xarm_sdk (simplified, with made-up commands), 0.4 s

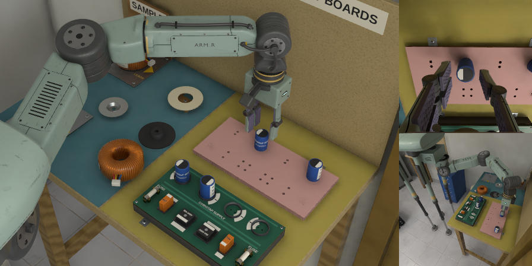R 767 -245 77, 0 0 -100, -20 -98 0, 43. Base. Camera -123 -556 1008, 62 33 -71, 47 -88 0
arm.set_servo_cartesian([766.8, -244.7, 77.3, 179.9, 0.0, -11.8])
arm.set_gripper_position(303)
base.move(0.0, 0.0, 0.0)

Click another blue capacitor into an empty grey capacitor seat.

arm.set_servo_cartesian([766.7, -245.1, 56.3, 179.9, 0.0, -11.7])
arm.set_gripper_position(12)
base.move(0.0, -0.1, 0.0)
